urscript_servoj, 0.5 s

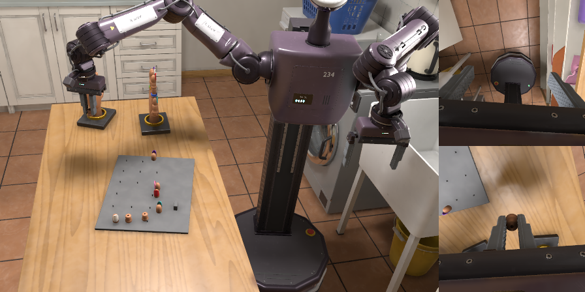R joints 14 131 -54 72 -69 48 67, 186 -732 1076, 0 0 -100, -18 -98 0, 16. L joints 143 0 -134 68 -77 64 143, 538 61 1184, 0 0 -100, 0 -100 0, 110. Torso joints 705. Base. Camera 1379 -353 1829, -81 3 -59, 0 100 6
servoj([0.2388, 2.2876, -0.9341, 1.2595, -1.2100, 0.8430, 1.1696]) # right
rq_move(218) # right
servoj([2.4942, -0.0078, -2.3452, 1.1858, -1.3486, 1.1179, 2.5029]) # left
rq_move(0) # left
set_torso([0.705])
set_base([0.000, 0.000, 0.0000])

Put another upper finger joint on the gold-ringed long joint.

servoj([0.2324, 2.3614, -1.2320, 1.0718, -1.2070, 1.0749, 0.8556]) # right
rq_move(255) # right
servoj([2.4931, -0.0090, -2.3465, 1.1839, -1.3480, 1.1184, 2.5023]) # left
